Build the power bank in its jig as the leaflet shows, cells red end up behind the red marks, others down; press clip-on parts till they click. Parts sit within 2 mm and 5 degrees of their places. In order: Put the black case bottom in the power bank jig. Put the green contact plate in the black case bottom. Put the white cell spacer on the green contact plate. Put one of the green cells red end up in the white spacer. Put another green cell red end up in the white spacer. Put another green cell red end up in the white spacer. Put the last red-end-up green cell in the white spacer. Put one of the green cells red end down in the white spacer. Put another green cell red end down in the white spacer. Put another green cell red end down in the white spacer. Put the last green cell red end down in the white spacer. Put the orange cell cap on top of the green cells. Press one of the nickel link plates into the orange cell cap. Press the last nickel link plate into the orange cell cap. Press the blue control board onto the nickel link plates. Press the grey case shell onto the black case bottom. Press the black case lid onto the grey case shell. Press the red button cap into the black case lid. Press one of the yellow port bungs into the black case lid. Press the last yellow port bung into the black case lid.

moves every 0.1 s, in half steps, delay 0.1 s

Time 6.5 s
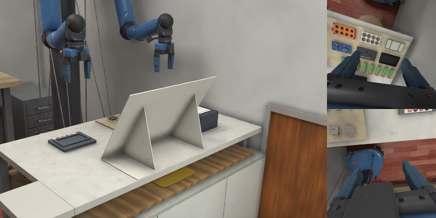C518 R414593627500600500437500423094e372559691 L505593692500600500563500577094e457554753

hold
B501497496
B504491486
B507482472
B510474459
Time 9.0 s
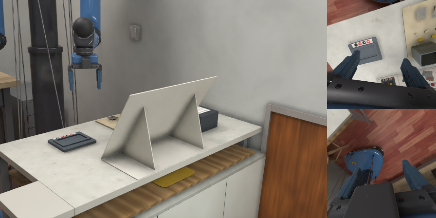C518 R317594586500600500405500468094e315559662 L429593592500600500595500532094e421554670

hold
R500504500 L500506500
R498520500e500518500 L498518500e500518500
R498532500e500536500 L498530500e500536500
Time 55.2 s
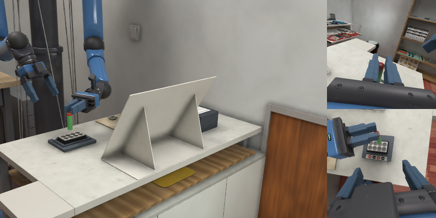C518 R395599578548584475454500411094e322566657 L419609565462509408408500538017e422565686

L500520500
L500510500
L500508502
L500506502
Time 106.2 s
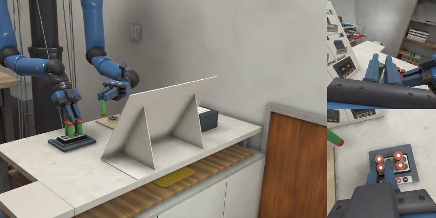C518 R423623577543579456429500430017e334576651 L447597577462509408408500539017e422578694

hold
hold
R500500500498500500515
R500500500498500500509
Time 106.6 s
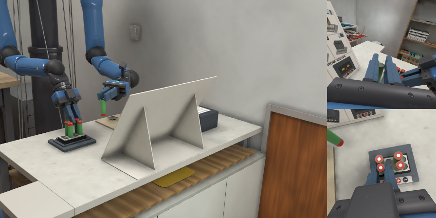C518 R423623577543578456429499430017e334576652 L447596577462509408408500539017e422578694

hold
hold
hold
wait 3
R487464513
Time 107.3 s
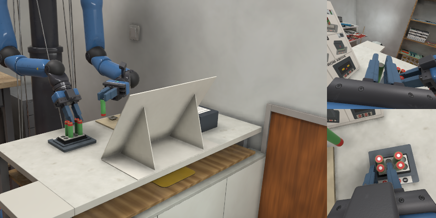C518 R423623577543578455429499430026e334576652 L447596577462509408408500539017e422578694

R478436524
R482454519
R493484507
hold
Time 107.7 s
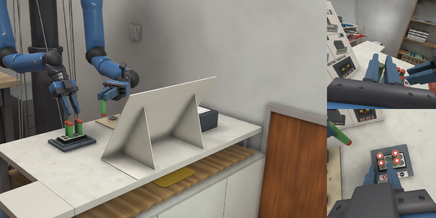C518 R420614580543578455429499430026e331577654 L447596577462509408408500539017e422578694

hold
hold
hold
R486490501502496500540 L487498493
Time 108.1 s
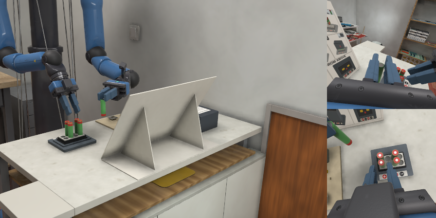C518 R420614580543578455429499430026e331577654 L447597577462510408408500539017e422578694

R468480499504490502540 L471498485
R446468495504482504540 L450498473
R430460494505474507540 L431500462
R422454493507472507540 L422500457
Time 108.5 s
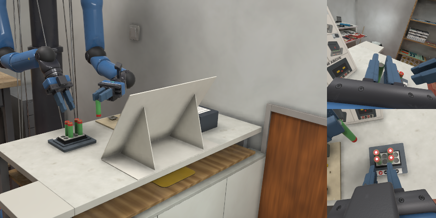C518 R411609580546580462437499423037e326577655 L439596572462509408408500539017e421578694

R426454493505474507540 L422500457
R442466495503478506535 L423502461
R462478497504486504500 L427504467
R482488498502494502500 L444506477
